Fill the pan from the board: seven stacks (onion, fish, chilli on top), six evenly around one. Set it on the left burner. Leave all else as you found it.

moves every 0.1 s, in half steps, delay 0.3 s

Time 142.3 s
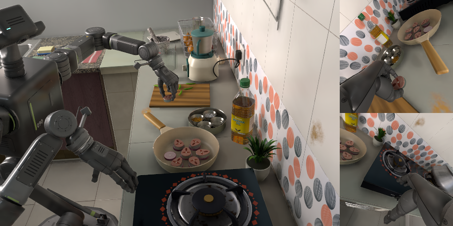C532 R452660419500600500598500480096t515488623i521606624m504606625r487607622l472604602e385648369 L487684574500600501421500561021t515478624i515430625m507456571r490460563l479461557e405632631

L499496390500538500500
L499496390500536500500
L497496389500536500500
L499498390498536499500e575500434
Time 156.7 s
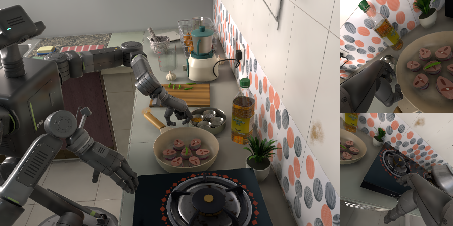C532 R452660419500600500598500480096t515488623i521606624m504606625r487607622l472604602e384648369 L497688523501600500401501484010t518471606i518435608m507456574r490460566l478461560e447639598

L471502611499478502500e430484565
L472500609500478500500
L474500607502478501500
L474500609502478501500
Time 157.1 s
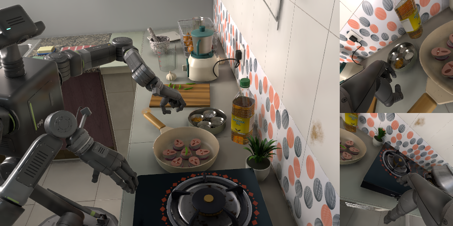C532 R452660419500600500598500480096t515488623i521606624m504606625r487607622l472604602e384648369 L492688546501600500405501469010t518471606i518435608m507456574r490460566l478461560e434638613

L471500611500478500500
L472500609500478500500
L472500609500478500500
L474500609500478500500
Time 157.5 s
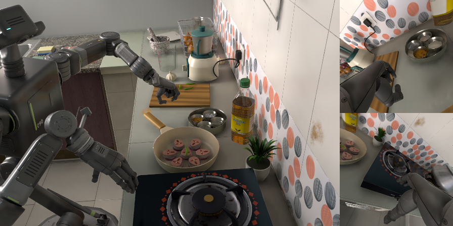C532 R452660419500600500598500480096t515488623i521606624m504606625r487607622l472604602e385648369 L486688572500600500412500452010t518471606i518435608m507456574r490460566l478461560e418635625

L472500609500478500500
L473500607502478501500
L472502609502476501500
L474506609500476500500
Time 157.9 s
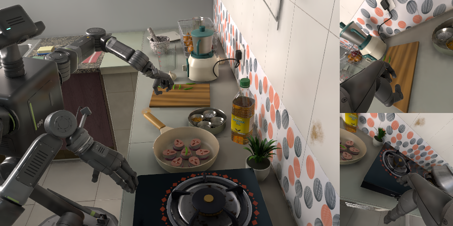C532 R452660419500600500598500480096t515488623i521606624m504606625r487607622l472604602e385648369 L480689595500600500421500439010t518471606i518435608m507456574r490460566l478461560e401632632

L474512607500476500500e449496506
L476520597500478500500e463498502
L482532574501482498500
L487540544502488501500
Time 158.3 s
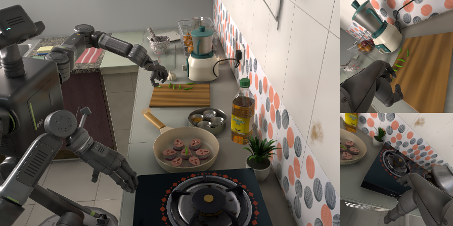C532 R452660419500600500598500480096t515488623i521606624m504606625r487607622l472604602e385648369 L475690618500600500432500426011t518471606i518435608m507456574r490460566l478461560e388628635

L496528518
hold
hold
hold
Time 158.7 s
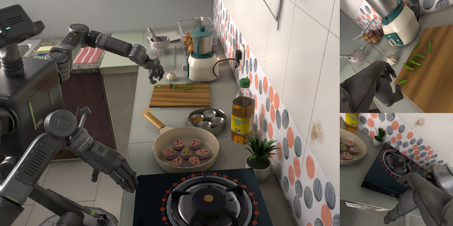C532 R452659419500600500598500480096t515488623i521606624m504606625r487607622l472604602e384648369 L471696634500600499442500418011t518471606i518435608m507456574r490460566l478461560e382628635

hold
hold
L501498496
L502498494
hold
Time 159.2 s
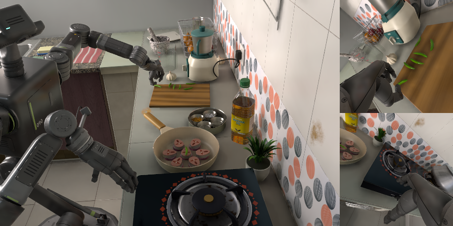C532 R452659419500600500598500480096t515488623i521606624m504606625r487607622l472604602e384648369 L471698634500600500443500418011t518471606i518435608m507456574r490460566l478461560e383628635

hold
hold
L498514499t500495500i501505500
L498528499
L499528497i500505500
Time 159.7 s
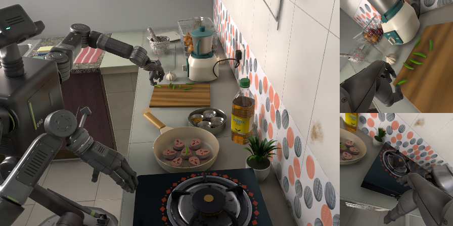C532 R452660419500600500598500480096t515488623i521606624m504606625r487607622l472604602e384648369 L471698634500600500443500418011t518471606i518435608m507456574r490460566l478461560e383628635

L501514498t500498500i500505500
Li500505500
Lt500498500i501505500
Lt500497500i501505500
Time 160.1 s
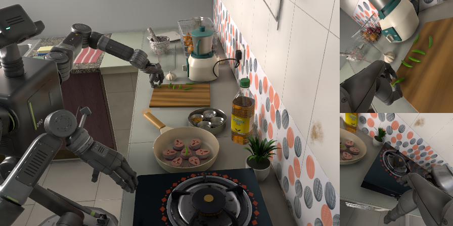C532 R452659419500600500598500480096t515488623i521606624m504606625r487607622l472604602e384648369 L471702634500600500443500418004t518467606i519440608m507456574r490460566l478461560e385628635

Lt500501499i500501499
Lt500500499m500500499r500500499l501500499
Lm500500498r500499498l501500498
L501492498t500498499i500502499m500500497
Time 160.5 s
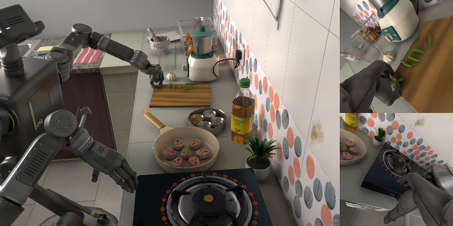C532 R452659419500600500598500480096t515488623i521606624m504606625r487607622l472604602e384648369 L471703634500600500443500418000t518465607i519445609m507456574r490460566l478461560e385628635

L501480498i500502500r500499498l500500498
L501462498
L499452497
L498464499
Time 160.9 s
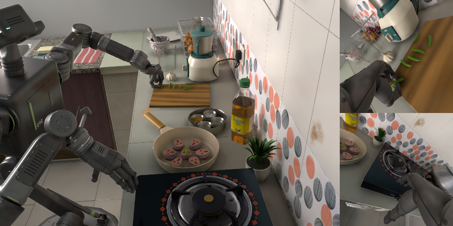C532 R452660419500600500598500480096t515488623i521606624m504606625r487607622l472604602e384648369 L471703634500600500443500418000t518466606i519445608m507456572r490459564l479461558e385628635

hold
L501496498
hold
L502496494500502500500
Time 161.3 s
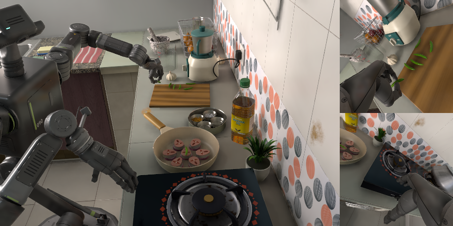C532 R452659419500600500598500480096t515488623i521606624m504606625r487607622l472604602e384648369 L471695634500600500443500418000t518465606i519446608m507456571r490459563l479461557e383627635

L506486470500510500500
L509474442500520500500
L512470413501528498500
L515476399500532500500
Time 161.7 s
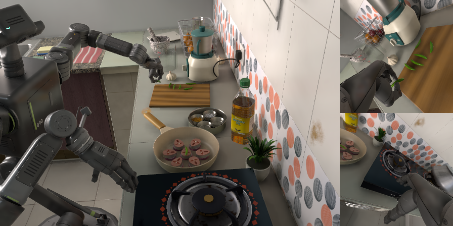C532 R452660419500600500598500480096t515488623i521606624m504606625r487607622l472604602e384648369 L471695634500600500442500418000t518465606i519446608m507456571r490459563l479461557e383627635

L518482390500534500500
L519486388500532500500
L516490389500530500500
L517494392500528500500
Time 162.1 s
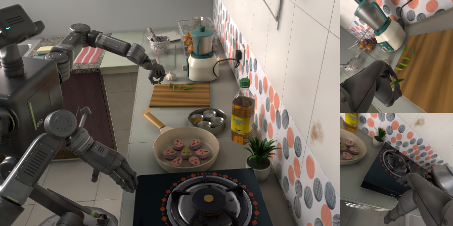C532 R452659419500600500598500480096t515488623i521606624m504606625r487607622l472604602e384648369 L473690618500600500429500430000t518465606i519446608m507456571r490459563l479461557e385628635

L518496390500528500500
L519496388499528502500
L517496387497528501500
L516498389498528499500e575516470
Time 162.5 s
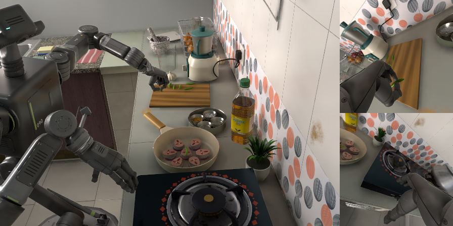C532 R452660419500600500598500480096t515488623i521606624m504606625r487607622l472604602e384648369 L477688595500600501415501447000t518465606i519446608m507456571r490459563l479461557e396630633

L515498391500528500500e577512467
L517496392500528500500e579510459
L517496392500528500500
L515496391500528500500
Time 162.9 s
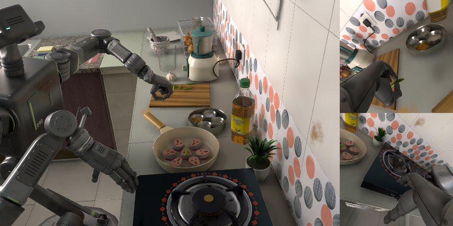C532 R452660419500600500598500480096t515488623i521606624m504606625r487607622l472604602e384648369 L481688572500600500406500465000t518465606i519446608m507456571r490459563l479461557e411634628

L516496389500528500500
L515496391498528499500e569510439
L516496389498528499500e566508436
L515496391499528497500e563502431
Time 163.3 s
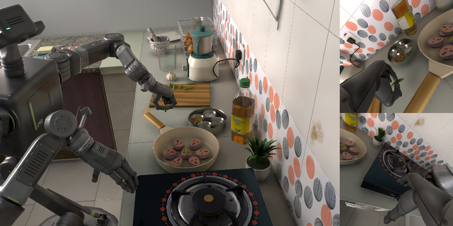C532 R452660419500600500598500480096t515488623i521606624m504606625r487607622l472604602e384648369 L484688552500600500402500482000t518465606i519446608m507456571r490459563l479461557e428637619

L515498391501528498500
L517498392500528500500
L517498392498528499500
L515502393498528499500
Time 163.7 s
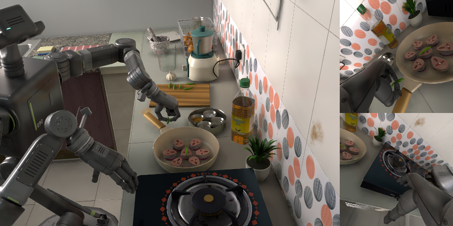C532 R452660419500600500598500480096t515488623i521606624m504606625r487607622l472604602e385648369 L488687527500600500400500505000t518465606i519446608m507456571r490459563l479461557e442638605

L515508393498528499500e536506417
L514514395498528499500e532506418
L513526403499528497500e524514424
L512542420501524498500e516524434
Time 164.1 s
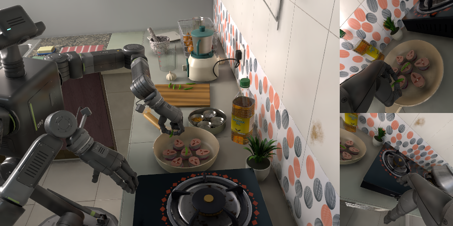C532 R452660419500600500598500480096t515488623i521606624m504606625r487607622l472604602e385648369 L492688504500600500403500525000t518465606i519446608m507456571r490459563l479461557e452640588

L508542450498516499500e508522458
L503538480498508499500
L498522499
L499506504
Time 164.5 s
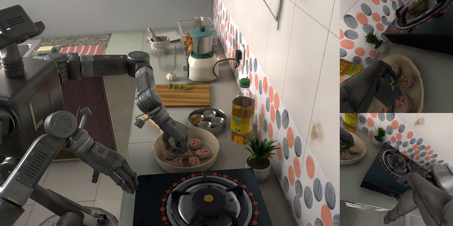C532 R452660419500600500598500480096t515488623i521606624m504606625r487607622l472604602e384648369 L495693483500600501410500543000t518465606i519446608m507456571r490459563l479461557e458643572

hold
hold
hold
hold
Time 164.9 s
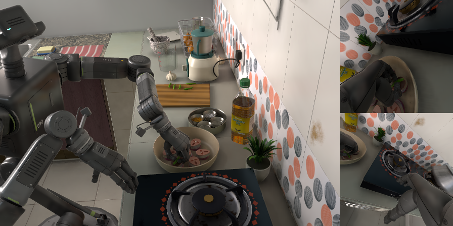C532 R452660419500600500598500480096t515488623i521606624m504606625r487607622l472604602e385648369 L495699480500600500412500547000t518465606i519446608m507456571r490459563l479461557e458645570

L498498506
hold
L496498505
L497498503
hold
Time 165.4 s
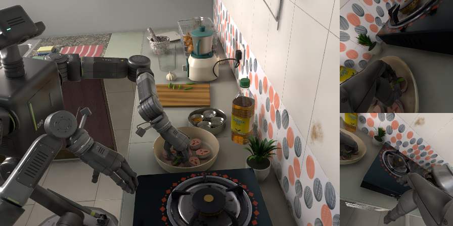C532 R452660419500600500598500480096t515488623i521606624m504606625r487607622l472604602e385648369 L495699481500600500411500547000t518465606i519446608m507456571r490459563l479461557e458645570

hold
L499500502t500499500
L499502502t500499500i500501500
Lt500501500i500499500
Lt500502500i500498500
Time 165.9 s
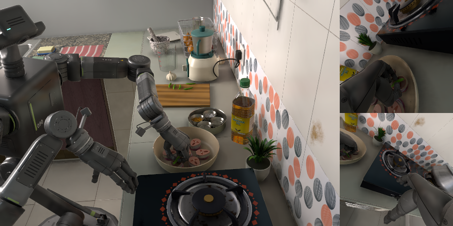C532 R452660419500600500598500480096t515488623i521606624m504606625r487607622l472604602e385648369 L495699481500600500411500546000t518465606i519446608m507456571r490459563l479461557e458645571

Lt500503500i500497500
L497494501t500503500i499497500
L498480506t500506501i499492500m500500502r500500502l500500501
L499462516t500503500l500500502
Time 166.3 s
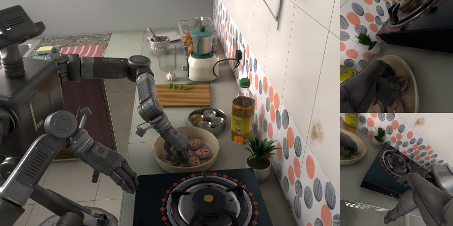C532 R452660419500600500598500480096t515488623i521606624m504606625r487607622l472604602e385648369 L495699481500600500411500546001t518467606i519445608m507456571r490459563l479461557e457646571

L501450549500496500500t500501500
L502452581501494503500i500498499m499500502r500501501l500500502
L503462604501492503500t500499500r500501501e473474586
L504476615501492503500e462480593
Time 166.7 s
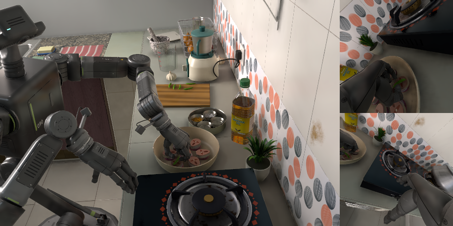C532 R452660419500600500598500480096t515488623i521606624m504606625r487607622l472604602e385648369 L495696482500600500412500547011t518472607i518437608m507456572r491459564l479461558e457644572

L502486619501492503500e454488594
L503494617501494503500e449490588
L503498617501494503500e444492587
L503498617501494503500e439492581
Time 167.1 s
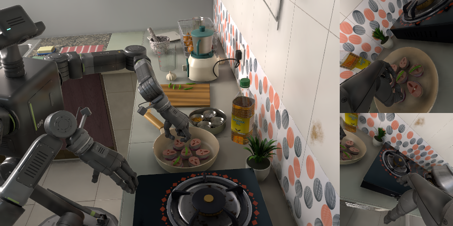C532 R452660419500600500598500480096t515488623i521606624m504606625r487607622l472604602e384648369 L496688502499600501409499542011t518471607i518435607m506456574r491460565l479461560e452639588

L503500617501492503500e437490574
L503500617501492503500
L504500615499492502500
L502500614499492502500
